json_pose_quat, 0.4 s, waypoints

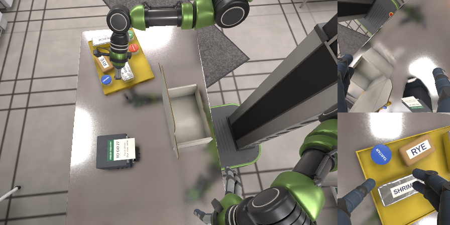R 608 -246 96, 32 -23 -92, -3 -97 23, 61, tips 0 -39 145, 12 38 146, -12 38 146. L 348 290 202, -5 -34 -94, 76 60 -25, 126, tips 0 75 145, 12 -74 147, -12 -74 147. Base. Camera 472 235 764, -7 -34 -94, -98 18 1
{"right": {"position": [0.608, -0.246, 0.096], "rotation": [0.115, 0.980, 0.002, 0.165], "gripper": 0.061, "thumb": [0.000, -0.039, 0.145], "index": [0.012, 0.038, 0.146], "middle": [-0.012, 0.038, 0.146]}, "left": {"position": [0.348, 0.290, 0.202], "rotation": [0.052, 0.416, 0.892, -0.167], "gripper": 0.126, "thumb": [0.000, 0.075, 0.145], "index": [0.012, -0.074, 0.147], "middle": [-0.012, -0.074, 0.147]}, "base": [0.000, 0.000, 0.000]}

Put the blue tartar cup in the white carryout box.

{"right": {"position": [0.651, -0.237, 0.082], "rotation": [0.058, 0.950, -0.276, 0.132], "thumb": [0.000, -0.040, 0.145], "index": [0.012, 0.039, 0.146], "middle": [-0.012, 0.039, 0.146]}}
